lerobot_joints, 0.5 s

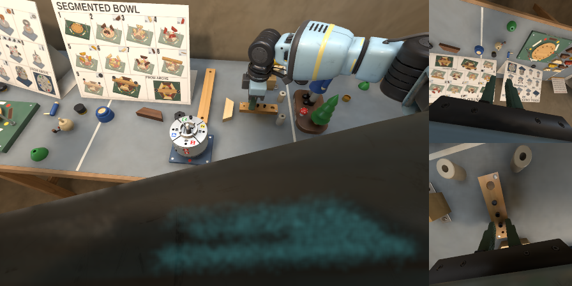R joints 90 42 -93 85 81 -77 -25, 517 -262 33, 0 0 -100, -94 35 0, 22. L joints 147 77 -118 122 82 -72 25, 467 380 315, 58 -1 -82, 30 94 19, 21. Torso joints 494. Base. Head -15 60. Camera 109 -17 541, 48 -13 -87, -26 -97 0
{"right_j1.pos": 90.1, "right_j2.pos": 41.7, "right_j3.pos": -93.3, "right_j4.pos": 85.2, "right_j5.pos": 81.1, "right_j6.pos": -77.5, "right_j7.pos": -24.8, "right_grip.pos": 20, "left_j1.pos": 146.8, "left_j2.pos": 77.0, "left_j3.pos": -117.8, "left_j4.pos": 121.6, "left_j5.pos": 81.6, "left_j6.pos": -71.8, "left_j7.pos": 24.8, "left_grip.pos": 19, "t1.pos": 494.1, "forward.pos": 0.0, "left.pos": 0.0, "turn_left.pos": 0.0, "pan.pos": -14.9, "tilt.pos": 59.9}

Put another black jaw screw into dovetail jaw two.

{"right_j1.pos": 90.0, "right_j2.pos": 41.6, "right_j3.pos": -93.4, "right_j4.pos": 85.1, "right_j5.pos": 81.0, "right_j6.pos": -77.4, "right_j7.pos": -24.8, "right_grip.pos": 2, "left_j1.pos": 146.8, "left_j2.pos": 77.0, "left_j3.pos": -117.9, "left_j4.pos": 121.6, "left_j5.pos": 81.6, "left_j6.pos": -71.8, "left_j7.pos": 24.8, "left_grip.pos": 19, "t1.pos": 494.1, "forward.pos": -0.1, "left.pos": 0.0, "turn_left.pos": 0.0, "pan.pos": -14.9, "tilt.pos": 59.9}
